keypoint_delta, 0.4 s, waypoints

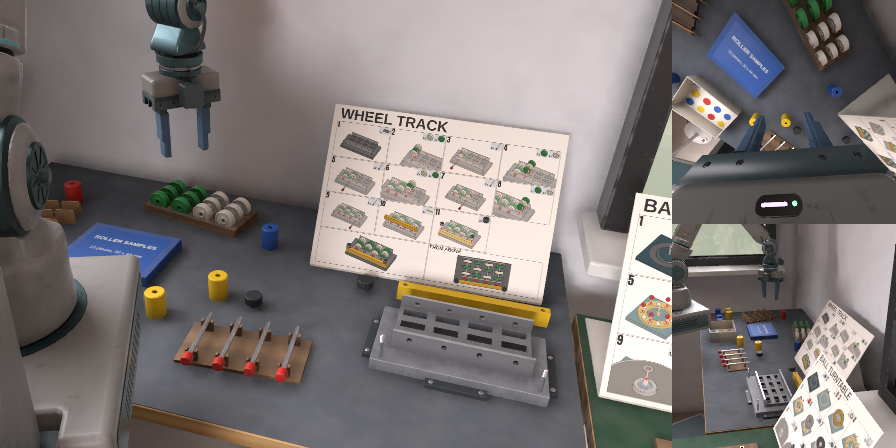R -219 413 952, 0 100 0, 80 0 60, 54. Base. Camera 648, 3 50 87, 100 -7 0

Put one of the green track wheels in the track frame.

R464593607530500503470500500
